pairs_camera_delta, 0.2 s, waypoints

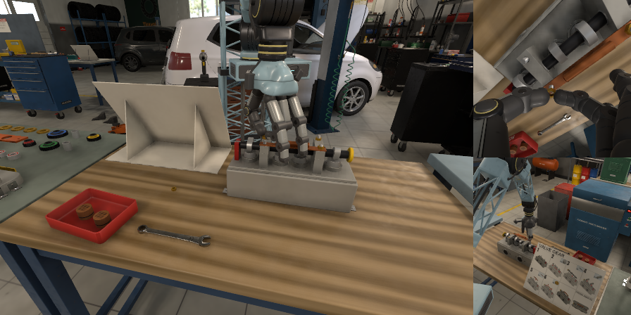R 72 -54 569, -1 88 48, 56 41 -73, 5, tips 0 -16 159, 30 94 176, 0 12 160, -30 96 176. Base. Camera 394, 0 -88 -47

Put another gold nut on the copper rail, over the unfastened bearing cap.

position x=+1 y=+4 z=+3 rotation rx=-0.4 ry=-7.1 rz=-4.1 grip=-5 thumb thumb_x=+0 thumb_y=+14 thumb_z=-9 index index_x=+0 index_y=+0 index_z=+0 middle middle_x=+0 middle_y=-22 middle_z=-14 ring ring_x=+0 ring_y=+0 ring_z=+0 | base forward=+0 left=+0 turn_left=+0.0
